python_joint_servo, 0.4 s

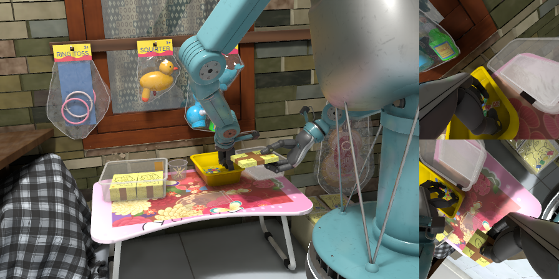R joints 30 0 -72 71 31 -22 147, 331 221 395, 12 99 -1, 0 -1 -100, 7, tips 15 35 124, 21 57 125, 4 57 125. L joints 50 39 -77 69 -13 -23 93, 536 258 281, 0 -9 -100, -100 5 -1, 16, tips 17 -24 106, 17 -67 108, 6 -43 74. Torso joints 22. Camera -729 704 807, 91 -28 -29, -30 -95 -4
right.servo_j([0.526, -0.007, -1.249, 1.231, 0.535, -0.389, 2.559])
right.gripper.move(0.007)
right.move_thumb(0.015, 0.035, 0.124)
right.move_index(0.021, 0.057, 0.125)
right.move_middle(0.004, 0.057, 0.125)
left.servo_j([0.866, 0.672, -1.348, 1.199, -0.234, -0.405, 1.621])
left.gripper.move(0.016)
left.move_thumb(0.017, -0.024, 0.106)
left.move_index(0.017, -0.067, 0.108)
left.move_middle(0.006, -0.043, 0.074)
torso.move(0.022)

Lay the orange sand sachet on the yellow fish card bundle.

right.servo_j([0.526, -0.007, -1.250, 1.231, 0.537, -0.389, 2.558])
right.gripper.move(0.000)
right.move_thumb(0.016, 0.053, 0.118)
right.move_index(0.020, 0.044, 0.121)
right.move_middle(0.004, 0.051, 0.122)
left.servo_j([0.867, 0.676, -1.351, 1.198, -0.224, -0.396, 1.619])
left.gripper.move(0.013)
left.move_thumb(0.017, -0.027, 0.105)
left.move_index(0.017, -0.066, 0.108)
left.move_middle(0.007, -0.043, 0.074)
